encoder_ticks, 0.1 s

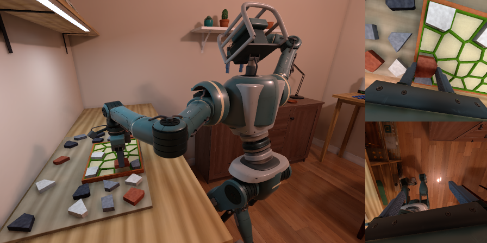R joints -12 137 46 103 -39 99 -138, 340 -241 360, 0 0 -100, 0 -100 0, 110. L joints 92 130 -91 119 -90 91 65, 159 553 67, 0 -1 -100, 97 -24 0, 48. Torso joints 350. Base. Camera -488 663 462, 80 -49 -36, -53 -85 -1
1908,3609,2570,3215,1610,3179,480,110,3094,3524,1018,3406,1022,3088,2793,48,350,0,0,2048

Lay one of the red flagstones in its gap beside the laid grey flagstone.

1908,3609,2570,3216,1610,3179,480,110,3093,3523,1014,3406,1020,3084,2792,40,350,0,0,2048
